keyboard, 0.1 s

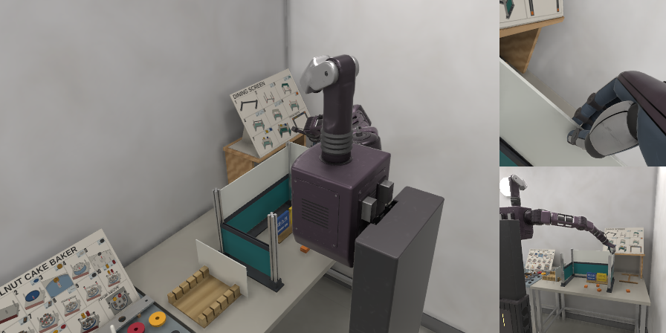R 212 835 1560, -12 98 16, 54 -7 84, 0, tips 12 33 104, 18 45 105, 4 43 105, -10 40 102, -23 39 90. Base. Camera 1157, -3 50 87, 100 7 0

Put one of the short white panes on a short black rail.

> f1
